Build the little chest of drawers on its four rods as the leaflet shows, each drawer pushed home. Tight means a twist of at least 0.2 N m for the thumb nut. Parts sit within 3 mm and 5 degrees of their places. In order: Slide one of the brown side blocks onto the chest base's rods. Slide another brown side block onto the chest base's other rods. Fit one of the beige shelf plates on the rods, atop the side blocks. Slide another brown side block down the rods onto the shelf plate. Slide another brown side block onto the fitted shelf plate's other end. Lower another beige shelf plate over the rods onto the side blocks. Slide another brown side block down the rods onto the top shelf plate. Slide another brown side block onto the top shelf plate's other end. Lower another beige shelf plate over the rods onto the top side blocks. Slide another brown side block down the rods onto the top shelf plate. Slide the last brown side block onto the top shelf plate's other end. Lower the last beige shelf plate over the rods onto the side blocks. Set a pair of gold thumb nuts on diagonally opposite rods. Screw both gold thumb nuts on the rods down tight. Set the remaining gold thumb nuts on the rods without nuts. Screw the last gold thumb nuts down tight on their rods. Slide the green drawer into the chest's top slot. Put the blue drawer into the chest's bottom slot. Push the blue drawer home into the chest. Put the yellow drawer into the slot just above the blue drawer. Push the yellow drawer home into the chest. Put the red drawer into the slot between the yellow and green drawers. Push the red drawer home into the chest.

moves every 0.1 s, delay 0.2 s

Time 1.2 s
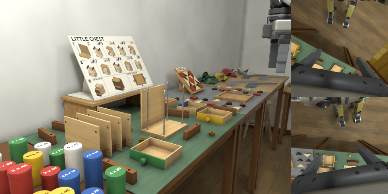C514 R624520474500600500469500405110e683496503 L592523418500600500469500405110e599502355

hold
R500499500 L500499500
R500495500e500495500 L500495500e500495500
R500489500e500489500 L500489500e500489500
R500485500e500484500 L500484500e500484500
R500481500e500481500 L500481500e500481500
R500476500e499479499 L500477500e501479501
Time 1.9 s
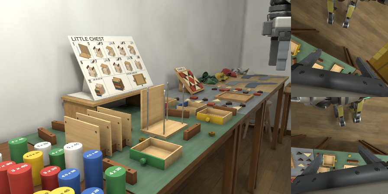C514 R624516474500600500469500405110e683492502 L592518418500600500469500405110e599497355

R500475500e499479498 L500475500e501479502
R500477500e499479499 L500477500e501479502
R500479500e500479500 L500479500e500479500
R500480500e500479500 L500480500e500479500
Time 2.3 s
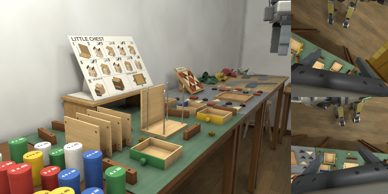C514 R624506474500600500469500405110e682482502 L592509418500600500469500405110e600488356

R500480500e500480500 L500480500e500480500
R500481500e500480500 L500481500e500480500
R500480500e500480500 L500480500e500480500
R500481500e500480500 L500481500e499480500
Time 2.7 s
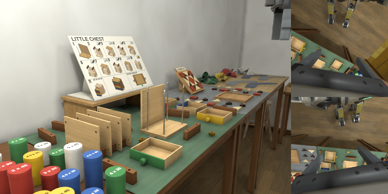C514 R624496474500600500469500405110e682473502 L592499418500600500469500405110e600479356

R500480500e500480500 L500480500e500480500
R500481500e500480500 L500481500e499480500
R500480500e500480500 L500480500e500480500
R500480500e500480500 L500480500e500480500
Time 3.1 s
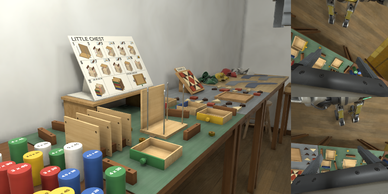C514 R624488474500600500469500405110e682464502 L591491418500600500469500405110e600470356

R500480500e500480500 L500480500e500480500
R500481500e500480500 L500481500e500480500
R500480500e500480500 L500480500e500480500
R500480500e500480500 L500480500e500480500
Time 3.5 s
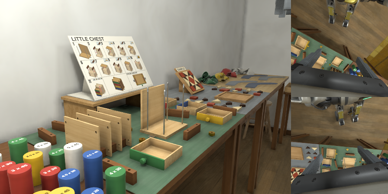C514 R624480474500600500469500405110e682455502 L592482418500600500469500405110e600461356

R500481500e500480500 L500481500e499480500
R500481500e500480500 L500481500e499480500
R500482500e500480501 L500482500e499480499
R500485500e501481503 L500485500e498481497
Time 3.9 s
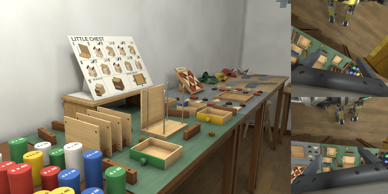C514 R624471474500600500469500405110e682446502 L592473418500600500469500405110e600452356

R500491500e501487502 L500491500e499487498
R500496500 L500496500
hold
R500499500
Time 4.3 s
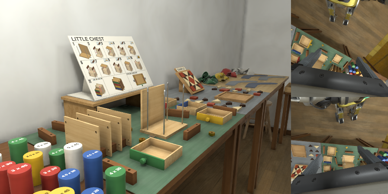C514 R624466474500600500469500405110e683441503 L592468418500600500469500405110e599447355

hold
hold
R496504500490503503500 L494506493504513500500
R491509500480505507500 L488513487509526501500
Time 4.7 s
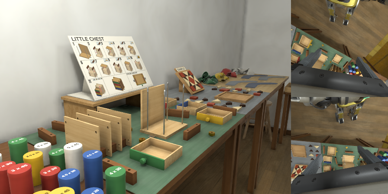C514 R624465474500600500469500405110e683441503 L592468418500600500469500405110e599447355

R488511501476506509500 L485517484511532502500
R488510501474507509500 L485518483511534504500
R487508501472509511500 L485518482512536506500e486528463
R486507502471510512500 L484518482512537509500e490530463
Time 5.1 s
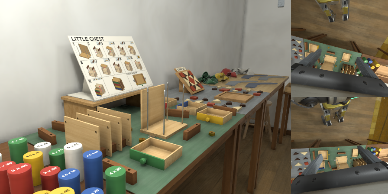C514 R619470474487593467463464414110e687451515 L586475412500599515430511429110e591457341

R485506503469510513500 L482519481511537512500e492533465
R484505505468511513500 L480520482511537515500e495534466
R483504507467513513500 L479521483509536518500e499533468
R483503509465514514500 L479521484507535521500e502531471
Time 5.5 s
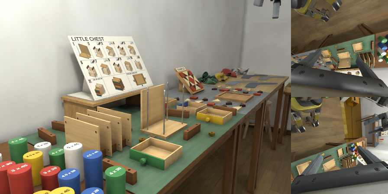C514 R613473475464564432462424448110e694471529 L578483403496594534402503480110e588471325

R484502512464515513500 L478522486505535524500e505528474
R483501514463516512500 L476522488502534526500
R483502517462517510500 L475523490498532528500
R483504519462517508500 L475523492496530530500
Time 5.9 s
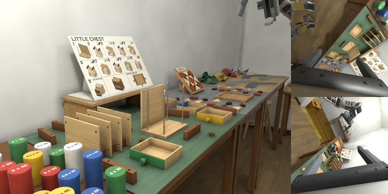C514 R605474480440513421473404505110e701501535 L568493397485588545410468531110e590484313

R483506521461516505500 L475522494492529531500
R484508522461516502500 L475521495489527531500
R483512522462515498500 L476521497486526531500
R482515521463513494500 L478520498483524531500e504506494
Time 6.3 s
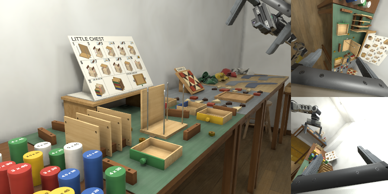C514 R597477490421464450489429569110e704526531 L556504394463581546461442571110e593492307

R482518519465512491500 L480518499481523529500
R482521517467510488500 L482516500480522527500
R481522513469508485500e490497506 L484515501479520526500
R481523509472506482500e488485511 L487513502479519525500
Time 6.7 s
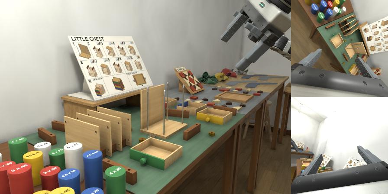C514 R590484496411459481494469595110e702535528 L548511393446575539507457590110e594495306

R482525505475504479500 L489510503479518522500
R484525502479503478500 L491508503481515519500
R486524500483502478500e484471512 L495505502488509512500
R487523499487502477500e478485508
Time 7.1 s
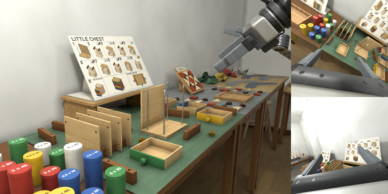C514 R582495498401485499498508600110e696524533 L543516394432565533540496591110e592497307

R489523497491501476500e475493506
R491522494494500476500e469500503
R494521493498501476500
R495519494501501476500
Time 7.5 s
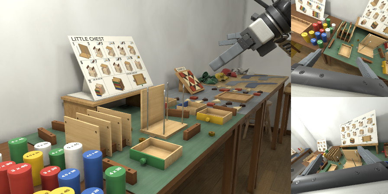C514 R576506497403525501507522597110e685521536 L543516394431564532543500590110e592497307

R497517496504501477500
R499516497507502479500
R500514498509504481500
R500511500510504483500e467490495
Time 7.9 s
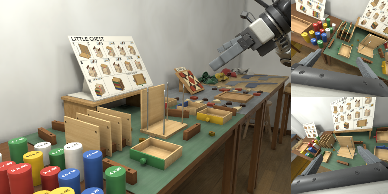C514 R575513495415552506514512598110e667521534 L542516394431564532542500591110e592497307

R500507501507503489500
hold
hold
hold
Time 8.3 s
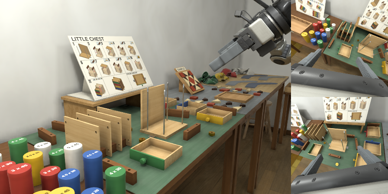C514 R575516495425565515520499598110e658518532 L542516394431564532542500591110e592497307

hold
B508500508
B522500523
L497502500 B537501540
R496502499 L496503499 B548502551
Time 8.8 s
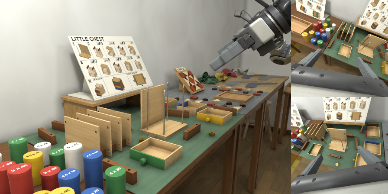C514 R573516494424564514518500598110e650518533 L541516393430564531541500591110e591497306

B553503556
L500500499 B552503555
B545502548
B532501535
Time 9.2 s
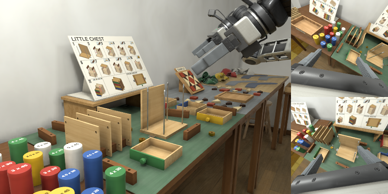C514 R539516482424564502502500600110e608519532 L524517376426564520526500597110e588497298

L502499501 B516501519
R503498501 B505501501
L502498501 B504500485
B509499472
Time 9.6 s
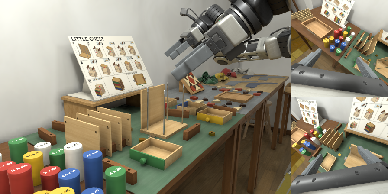C514 R520517472424565495493500600110e591518530 L515517366425564513517500598110e586497295

R499502502 L498501502 B516499460
B521499449
R500500501 L499500501 B525499440
R500500501 B528499433
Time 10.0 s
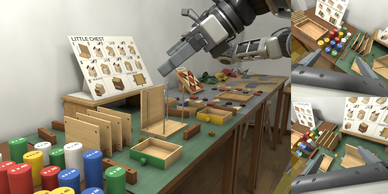C514 R523516484423564503503500600110e600518536 L507516380426564521527500596110e566497303

B530498429
L500501501 B530498427
B529498428
B528498431
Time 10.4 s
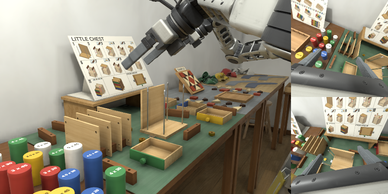C514 R529516513426564521527500596110e614518544 L488517415433564537549500587110e532497324

B525498437
B522499445
L501499499 B518499455
B513500467
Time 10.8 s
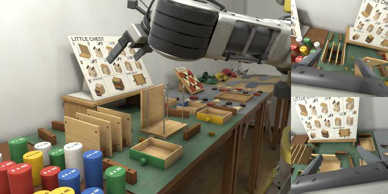C514 R538516533431564533543500590110e629518549 L481517444441565548563500577110e505497350

L500499499 B508500480
R500499499 L500499498 B503500492
R499500499
R499500499
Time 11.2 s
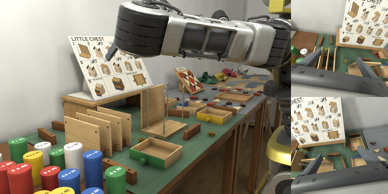C514 R544516542434564539551500586110e635518550 L479517458445564553570500571110e497497359

hold
hold
hold
R500501500500500500460 L500500500501500500460
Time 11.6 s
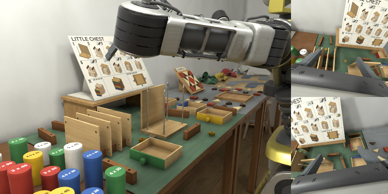C514 R544516542434564539551500586110e634518550 L479516458445564554570500571110e498497359

R501509499500499500460 L502499503504502501460
R501520498499498499460 L503498508508503502460
R502536497499497498474 L506497514514506503474
R503549497499496497500 L510496519520510505500
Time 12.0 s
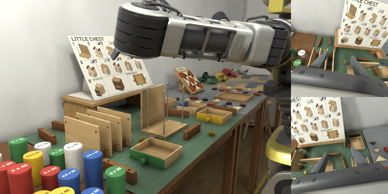C514 R544523541434565537549500587044e637520549 L480516460446558561573495569045e498498358

R504557496499496497500 L514495519523513505500
R504559495498496497500 L518494519523515505500
R504560494498495497500 L521495517521517505500
R504560495498495497500 L524496516520520505500
